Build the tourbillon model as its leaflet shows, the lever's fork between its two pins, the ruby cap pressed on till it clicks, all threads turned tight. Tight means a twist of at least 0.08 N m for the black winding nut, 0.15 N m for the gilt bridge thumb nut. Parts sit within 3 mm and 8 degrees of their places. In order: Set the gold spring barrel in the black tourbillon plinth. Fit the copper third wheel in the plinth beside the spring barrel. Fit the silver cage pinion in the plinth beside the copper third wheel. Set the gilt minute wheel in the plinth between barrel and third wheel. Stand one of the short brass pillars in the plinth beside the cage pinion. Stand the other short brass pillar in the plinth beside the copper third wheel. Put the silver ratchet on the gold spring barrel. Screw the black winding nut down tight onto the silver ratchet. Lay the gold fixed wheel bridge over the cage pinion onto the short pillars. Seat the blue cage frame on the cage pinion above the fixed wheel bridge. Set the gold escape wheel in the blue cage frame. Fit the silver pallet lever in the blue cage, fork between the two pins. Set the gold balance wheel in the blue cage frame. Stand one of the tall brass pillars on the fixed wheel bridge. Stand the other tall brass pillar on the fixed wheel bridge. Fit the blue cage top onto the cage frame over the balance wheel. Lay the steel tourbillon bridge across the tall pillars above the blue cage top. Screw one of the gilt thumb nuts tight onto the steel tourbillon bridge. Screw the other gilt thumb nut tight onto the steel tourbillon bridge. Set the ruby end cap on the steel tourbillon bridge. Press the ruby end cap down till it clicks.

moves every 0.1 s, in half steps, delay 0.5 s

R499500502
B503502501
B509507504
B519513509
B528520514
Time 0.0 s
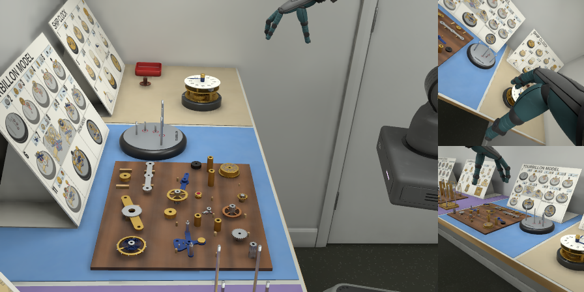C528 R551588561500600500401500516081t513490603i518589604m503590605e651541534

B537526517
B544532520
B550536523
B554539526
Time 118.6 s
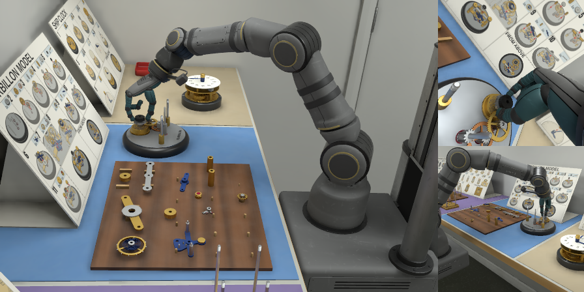C528 R459640541500600500402500478015t513519604i513556605m506537562e546577504

Rt502525490i504474488
Ri504474488m500500497
hold
Rm500500497
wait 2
Rm500500498
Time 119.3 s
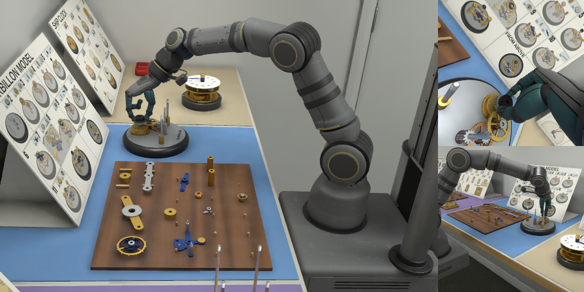C528 R459640541500600500402500478010t513523604i513553605m506537558e546577504

hold
hold
Rm500501498
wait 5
R502498501
hold
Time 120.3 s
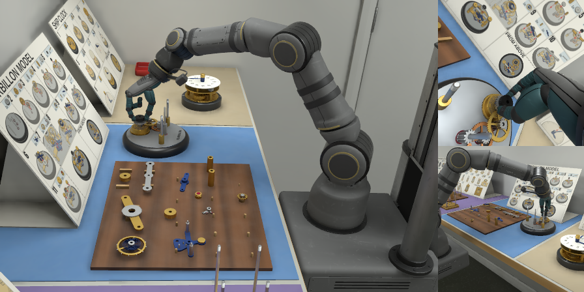C528 R459640541500600500402500478010t513523604i513553605m506538553e546577504

hold
R502498501501504498500
R502498501500524500500
R502498501500546500500
R502498501500562500500
R501498503500566500500
R501498503500562500500
R503498504500558500500t508524491
R503498504501546498500
R501500503500486500500t512524491i504475489
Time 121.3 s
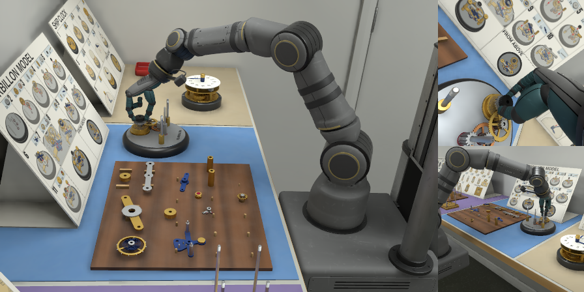C528 R459640541500600500400500491010t511523604i513553605m506538553e548576501

hold
Rt515524491
hold
hold
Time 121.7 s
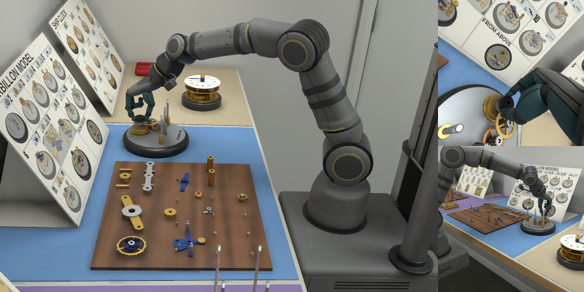C528 R459640540500600499403500524009t506524603i514553605m506538553e549574496

Rt510522493i504480492
Rt508513498i501490498m500500501
R500500500t505496502i498510502m500499504
Rt504478502i497525501m500498506
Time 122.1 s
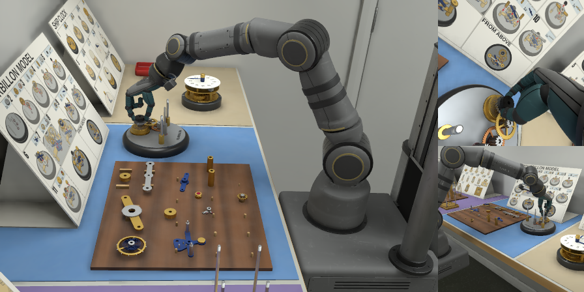C528 R459640540500600499401500515010t507523603i513553605m506538553e549574498

Rt501471500i498533498m499500506
Rt501475499m499500505
Rt500484497i499514496m500500504
Rt501491498
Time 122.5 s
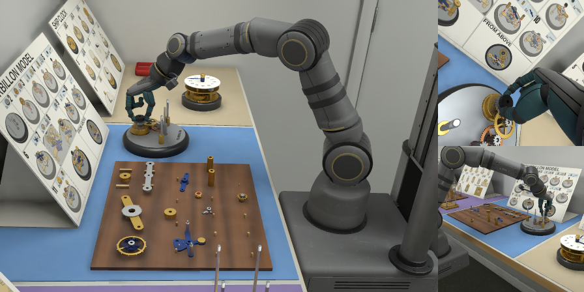C528 R460640541500600499401500514010t510523604i516554606m506538553e549574499

Ri500502499
hold
R500496500t500502501i500497501
R500480500t500508501i500492497
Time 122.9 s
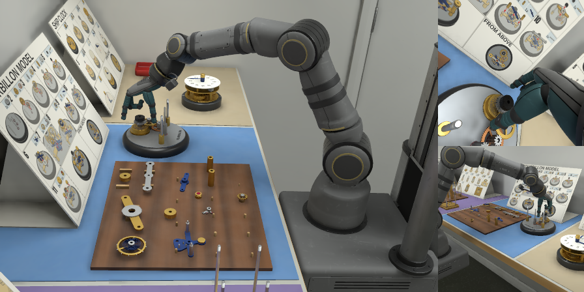C528 R459640541500600499401500514053t512496605i513586605m505537560e549574498

R500462496t500511498i499488491
R502454470498492499500t500512494i500490488
R506458436497482501500i500493489
R510472397496472500500i500498494
R513486370493466501500t497498492i500498497
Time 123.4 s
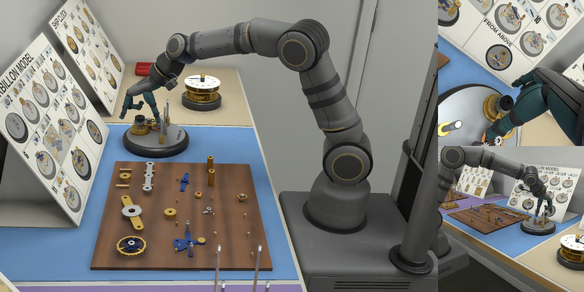C528 R459640540500600499401500514059t513490603i513585605m505536562e549574498

R515494353494462499500t499496490
R516498346492462498500t499498489
R515500344492460498500t499501493
R515500344492460498500t500503496
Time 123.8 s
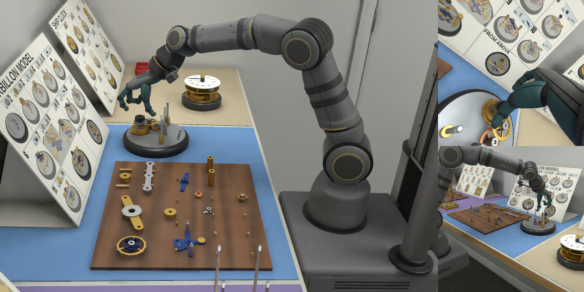C528 R460634535500600499400500509032t516509604i513570593m506536562e553572496

R515500344492460498500t500503501i500496499m500500499
R515500344492460498500t500500499i500500499m499500500
R515502344492460498500t500501498i500501500
R515506344491460495500m500500501
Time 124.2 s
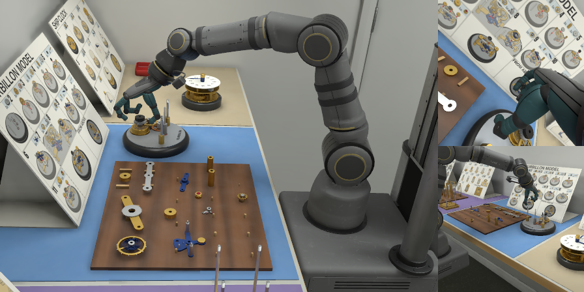C528 R462633513500600495401500490034t513507595i513569592m506536562e560569493

R513518347491460495500
R513534356493460496500
R509554386493464496500
R506566418495470497500
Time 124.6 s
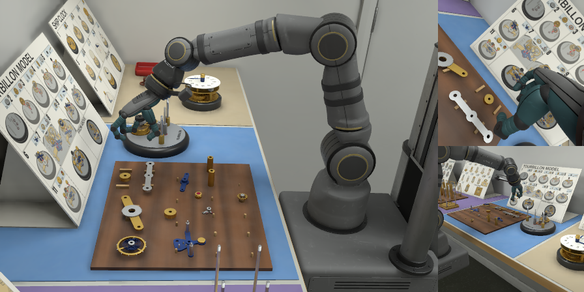C528 R465633488503600492405500469030t513509593i513567591m505536562e563568490

R503566454495478497500
R503554477496486498500
R502534492
R501518498
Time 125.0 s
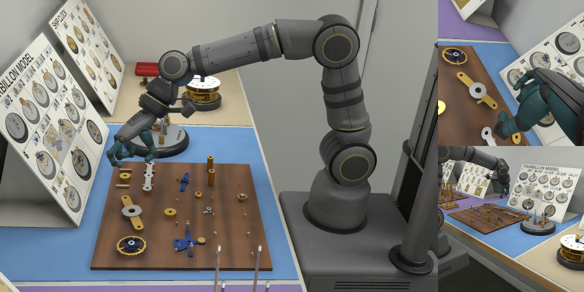C528 R467636465507599489414500449030t513510591i513569591m505536563e560569487

hold
hold
hold
hold
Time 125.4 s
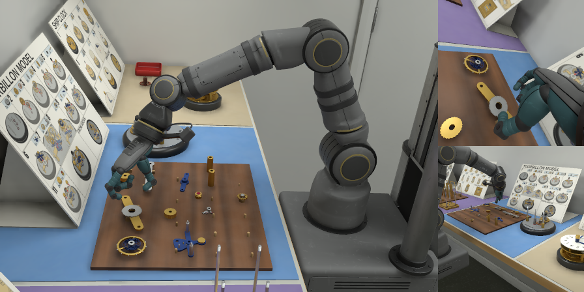C528 R468645457509599488420500440030t513510591i513569591m505536563e555571487

R497510501
R493522501
R493536501
R495542502
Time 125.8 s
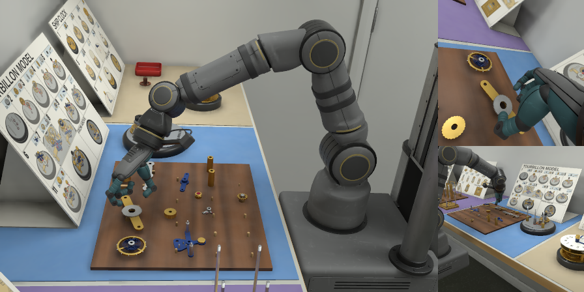C528 R468647456510599488421500439030t513510591i513569591m505536563e554571487

R497536501
R499526502
hold
hold
hold
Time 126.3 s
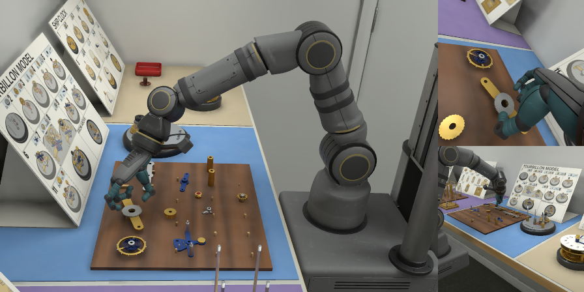C528 R467651456510599488421500439030t513510591i513569591m505536563e552572487

hold
Rt500502500i500497500
Rt500505500i500495500
hold
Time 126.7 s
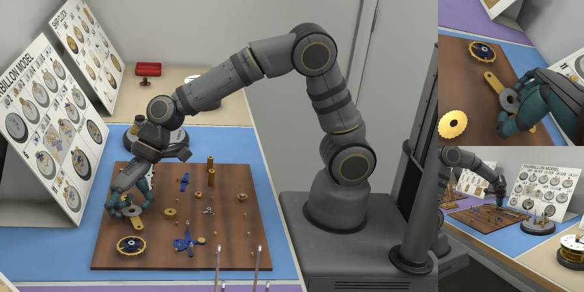C528 R467655456510599488421500439030t513510591i513569591m505536563e551573487

Rt501505500i501495500
Ri501495500
Rt500499500i500495500
Rt500499499i500499499m500500499
Rt499503499i500497499m500500497
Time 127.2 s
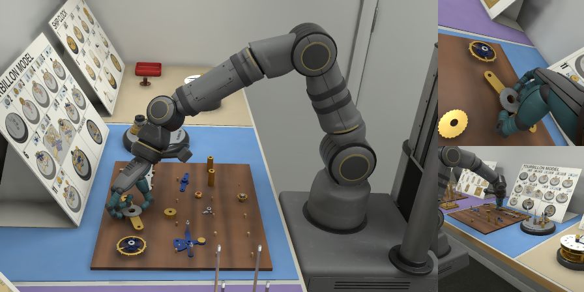C528 R467655456510599488421500439025t513514591i513565591m505536563e551573487

Rt500505499
Rt500505499i500496499m500500497
Rt501505499i501495499m500500497
hold
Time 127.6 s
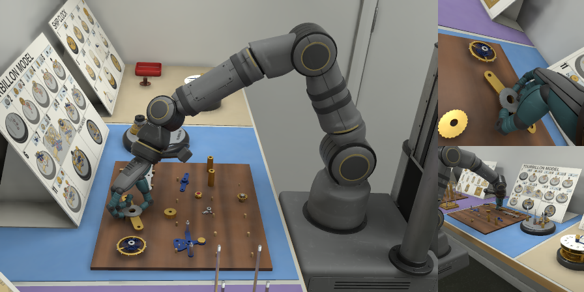C528 R467655456510599488421500439023t513513591i514562592m505536563e551573487

Rm500500497
hold
hold
R500494500m500500498
R500488500
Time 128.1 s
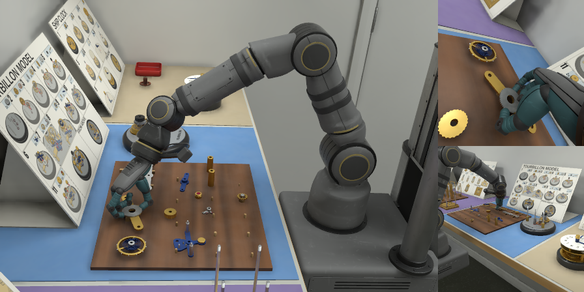C528 R467655456510599488421500439021t513516590i514562591m505537558e551573487

R500480500
R499470502m500501498
R499458502500502500500
R500448504
R500436509500506500500
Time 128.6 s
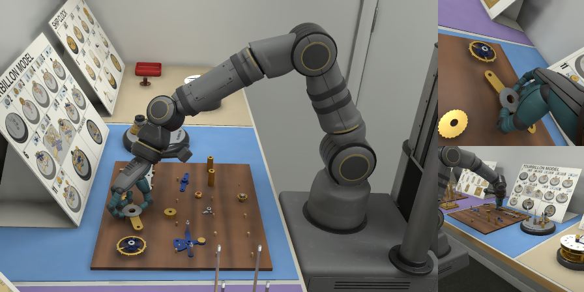C528 R467654456510599488421500439021t514516591i514562591m505537555e551573487

R503430517500508500500
R503424533500510500500
R505424547500512500500
R507432566500512500500
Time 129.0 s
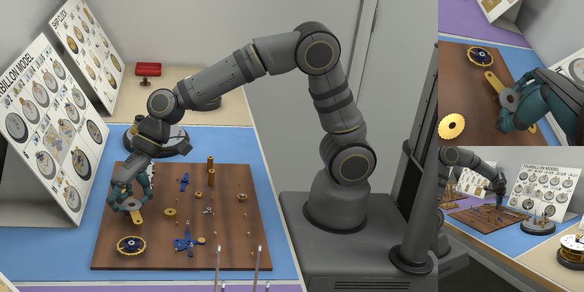C528 R467649456509599488421500439021t514516591i514562592m505538553e553572487

R507444578500514500500
R509458588500512500500
R510470595500514500500
R511480598500512500500
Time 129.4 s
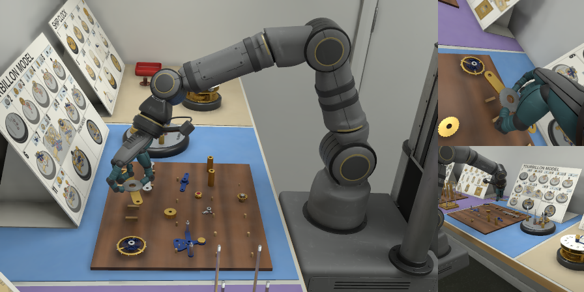C528 R468638460509599487418500443021t514516591i514562592m505538553e558570487

R510488599500514500500
R510494599500512500500
R509496601500514500500
R510498599501512498500
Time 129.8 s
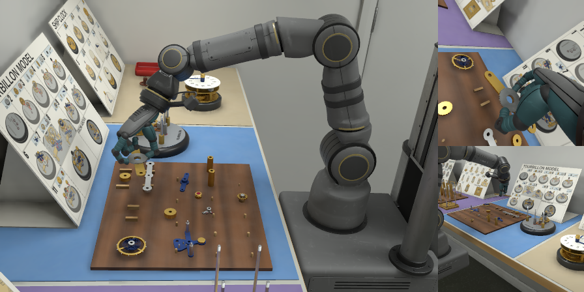C528 R469631471508599487414500448021t514516591i514562592m505538553e562568489

R509500601501514498500
R510500599500512500500
R511500602500512500500
R512500600500512500500
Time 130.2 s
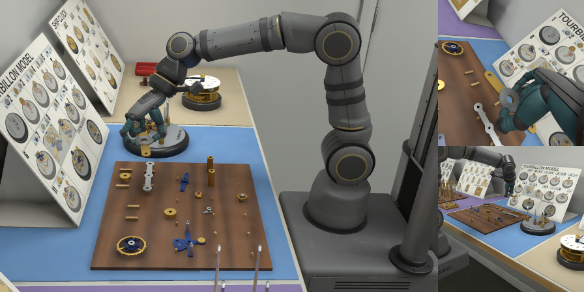C528 R470629486506599486411499454021t514516591i514562592m505538553e564568491

R511500602500514500500
R510500599500514500500
R510500599500514500500
R509500597500512500500
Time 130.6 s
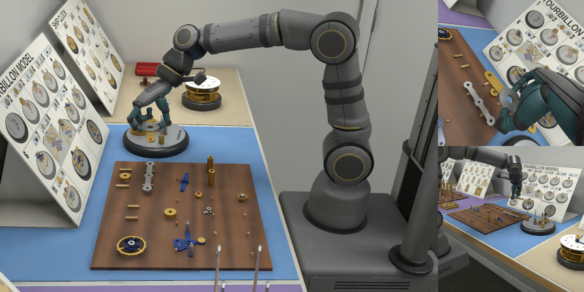C528 R472629503506599485408500461021t514516591i514562592m505538553e563568494

R510500595501512498500
R510500586500512500500
R507502578500510500500
R507504566502508501500e477512515
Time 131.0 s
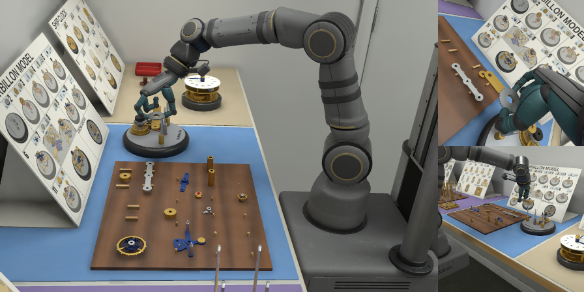C528 R473629519505599485405500468021t514516591i514562592m505538553e560569497

R504508554502508501500
R503512538
R502514523
R501512512500502500500
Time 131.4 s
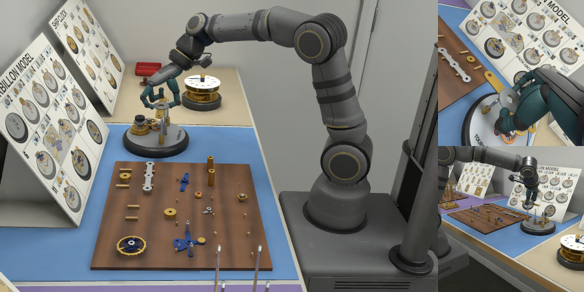C528 R475629533504599485403500474021t514516591i514562592m505538553e557571501

hold
hold
hold
hold
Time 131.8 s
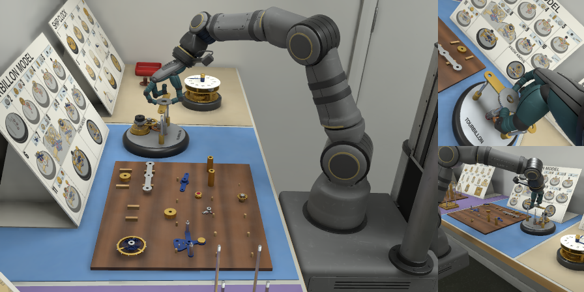C528 R475631540503599485403500477021t514516591i514562592m505538553e554573502

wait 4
R498502499498500499500
R499504497496498500500
R499508497
R501508498
R501510498
R500508500
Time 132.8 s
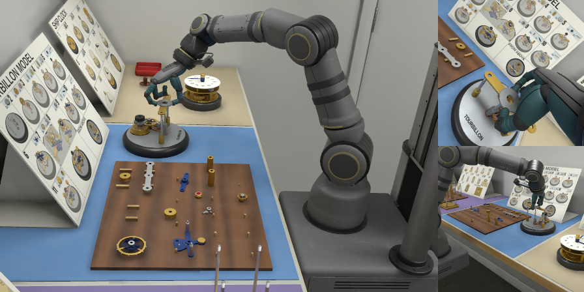C528 R475632540503599485403500478021t514516591i514562592m505538553e554573502

R500508500
R500508500
R500508500
hold
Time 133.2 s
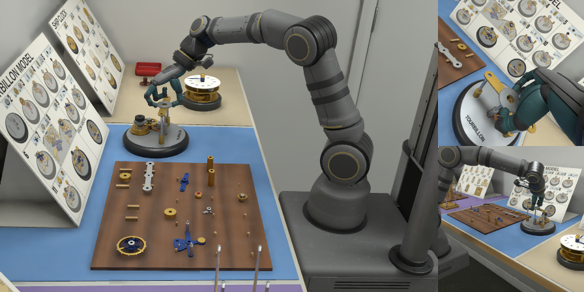C528 R475633540503599483403499477021t514516591i514562592m505538553e553573503

hold
hold
Ri501494498
hold
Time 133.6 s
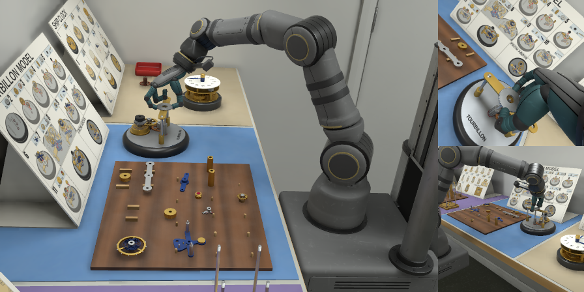C528 R475634540503598483403499477021t514516591i514562592m505538553e553573503

hold
R500508500
R500518500
R500532500
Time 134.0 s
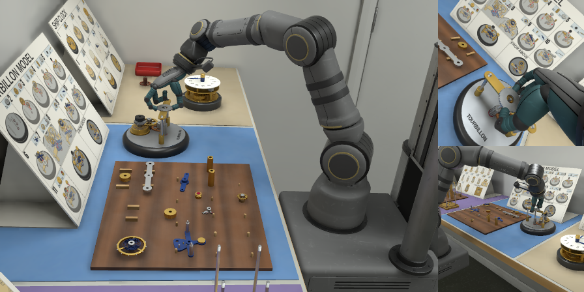C528 R475635540503598483403499477021t514516591i514562591m505538553e553573503

R500542500
R498548499
R498548499
R500540500
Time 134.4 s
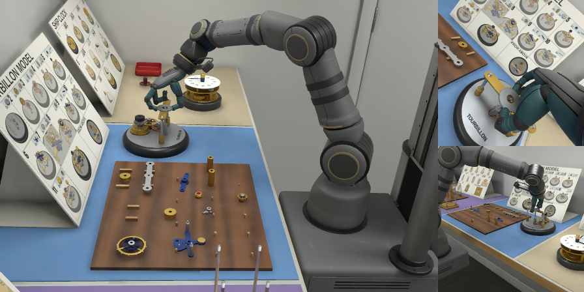C528 R475636540503598483403499477021t514516591i514562591m505538553e553573503

R500528500
R500516500
hold
hold
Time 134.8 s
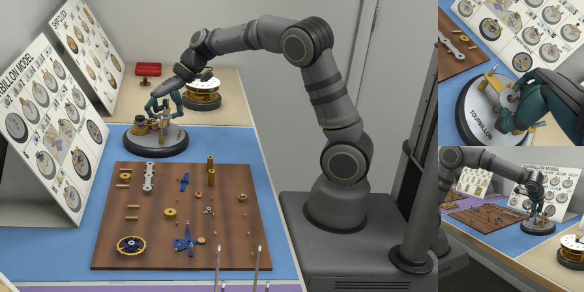C528 R475642540503598483403499477021t514516591i514562591m505538553e552574504

hold
hold
Rt500502500i500497499
R498498499t500499500i500499500
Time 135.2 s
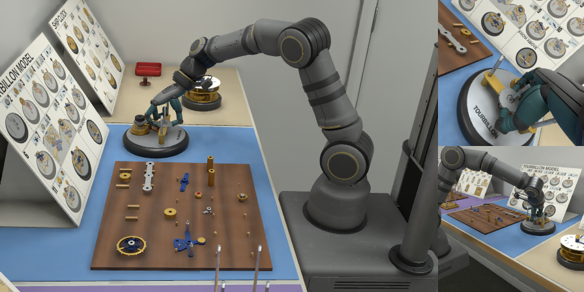C528 R475646540503598483403499477021t514516591i514562591m505538553e551575505

Ri500501500
R497496501t500498500i500502500
R499488502t500498500i500502500
R500476500t499497500i500503500
R500452500t499496500i499504500m500499503
R499428497500502500500t498497500i499504500m500499506
R504408484500510500500t500499500m500499507
R508402462500524500500m500500505
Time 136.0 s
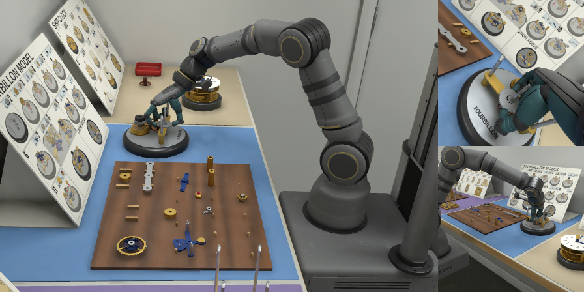C528 R475646540503598483403499477025t514514591i514564591m505538553e551575505

R519422420500544500500m500500504
R524452382501564498500
R530480358501576498500
R532492350501580498500
